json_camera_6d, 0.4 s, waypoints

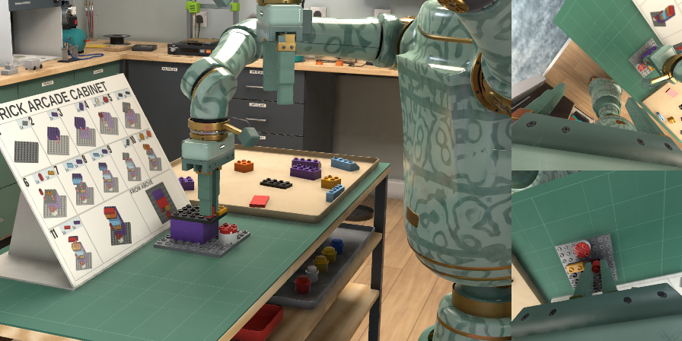R -80 61 1453, -1 97 24, -38 22 -90, 14. L 31 -117 1220, -1 97 25, -15 -25 96, 110. Base. Camera 499, 1 -97 -25
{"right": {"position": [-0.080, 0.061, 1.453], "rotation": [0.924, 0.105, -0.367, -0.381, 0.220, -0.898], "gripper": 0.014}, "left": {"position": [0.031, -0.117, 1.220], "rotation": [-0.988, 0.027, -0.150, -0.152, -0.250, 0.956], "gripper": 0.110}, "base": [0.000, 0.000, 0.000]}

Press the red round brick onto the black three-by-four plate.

{"right": {"position": [-0.079, 0.065, 1.454], "rotation": [0.924, 0.100, -0.369, -0.382, 0.227, -0.896], "gripper": 0.001}, "left": {"position": [0.031, -0.117, 1.220], "rotation": [-0.988, 0.028, -0.152, -0.154, -0.250, 0.956], "gripper": 0.110}, "base": [0.000, 0.000, 0.000]}
